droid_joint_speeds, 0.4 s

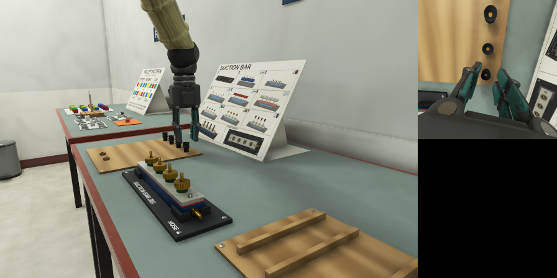R joints 125 -2 24 82 -25 -48 142, 836 12 838, 0 0 -100, 95 -31 -1, 35. Torso joints 553. Camera 422 -679 1019, 57 79 -24, 81 -59 -2

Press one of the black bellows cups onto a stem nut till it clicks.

[-0.01, 0.00, -0.01, 0.01, 0.00, 0.02, 0.00, 0.69, 0.000]
